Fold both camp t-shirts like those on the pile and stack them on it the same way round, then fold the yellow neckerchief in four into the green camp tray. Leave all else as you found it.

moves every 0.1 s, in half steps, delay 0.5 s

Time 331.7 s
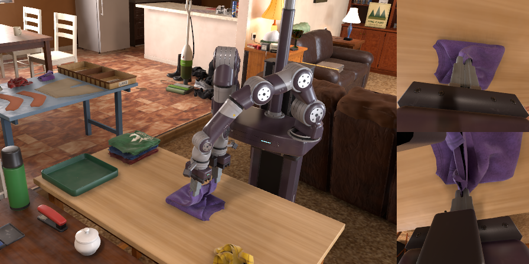C524 R528707590500600500423500564004e530581599 L506709566491599506424489564004e559604580

hold
L503498500
R503498500
hold
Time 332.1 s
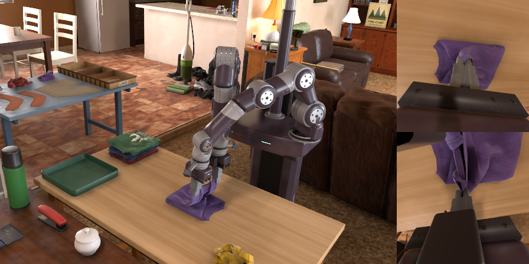C524 R528707590500600500423500564004e530581598 L506709566491599506424489564004e562608582

R503500500e502504519
R507510500501500502500 L506508498502500503500
R509524496504500505500 L510522493506498508500e552580506
R510530493505500506500e507532457 L513530490508498511500
R508532491505500506500 L517534490508500511500
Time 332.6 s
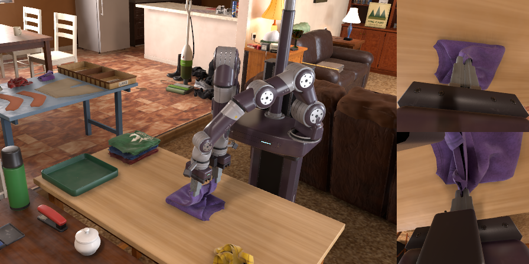C524 R528707590500600500423500564004e530581598 L506709566491599506424489564004e562608582

R509532496505500506500e517534472 L514534492507500510500
R508530497e514532479 L510528493
R506528495500500503500e512532483 L508528494501500504500
R506528495500500503500e511530484 L506526495
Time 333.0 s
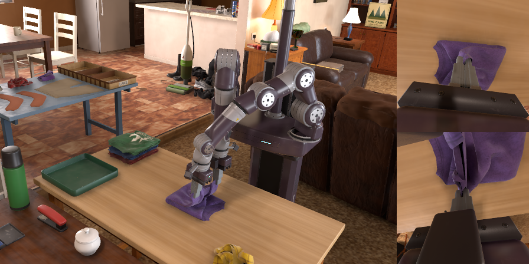C524 R529710590499600501423498564004e531584594 L507711565489599508424486563004e565613581

R508526497501500502500e509528486 L506524498501500502500
R501498502500500500500 L501498502500500500500
hold
hold
